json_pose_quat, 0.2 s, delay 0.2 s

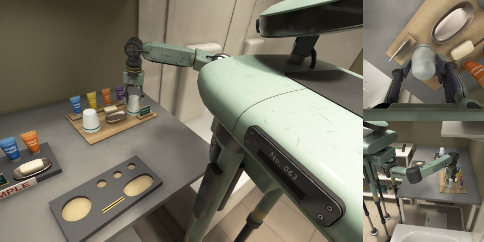R 709 183 912, 0 0 -100, 39 92 0, 57. Base. Camera -92 371 1408, 70 -41 -58, -40 -90 14
{"arm": {"position": [0.709, 0.183, 0.912], "rotation": [0.002, 0.200, 0.980, 0.001], "gripper": 0.057}, "base": [0.000, 0.000, 0.000]}

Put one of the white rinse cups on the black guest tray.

{"arm": {"position": [0.709, 0.184, 0.915], "gripper": 0.049}}
